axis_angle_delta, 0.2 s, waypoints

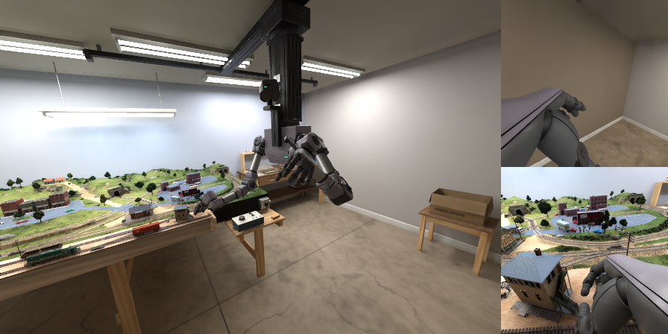R 592 -378 30, 56 -26 -79, -48 -87 -5, 2, tips 15 34 108, 22 59 109, 5 44 74, -11 40 66, -27 37 60. L 568 432 427, 73 -22 -65, -51 -81 -30, 96, tips 15 12 123, 26 -105 124, 5 -106 125, -16 -106 122, -40 -102 103. Base. Camera 968 769 566, -62 -76 -19, -77 64 -6

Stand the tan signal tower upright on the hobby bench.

right position: 0.8 -0.4 -1.5; rotation: 0.16 -0.02 0.99 0.5; gripper: 0.1; thumb: 0.0 0.0 0.0; index: 0.0 0.0 0.0; middle: 0.0 0.0 0.1; ring: 0.0 0.0 0.0; little: 0.0 0.0 0.1
left position: 0.0 0.0 -0.1
base: 0.0 0.0 0.0
